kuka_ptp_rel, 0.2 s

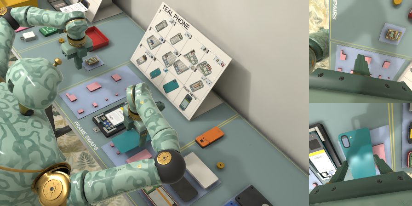R joints 139 35 -105 113 -100 100 -133, 499 -129 57, 0 -1 -100, -6 -100 1, 75. L joints 132 56 -88 115 -117 128 -75, 495 253 103, 0 0 -100, 100 0 0, 0. Torso joints 116. Base. Camera -48 -757 1145, 48 48 -74, 78 -62 10

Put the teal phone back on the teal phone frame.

R: PTP_REL {A1 -1.53, A2 -7.47, A3 1.18, A4 -6.48, A5 0.57, A6 -0.20, A7 0.33}
R: GRIP(72.4)
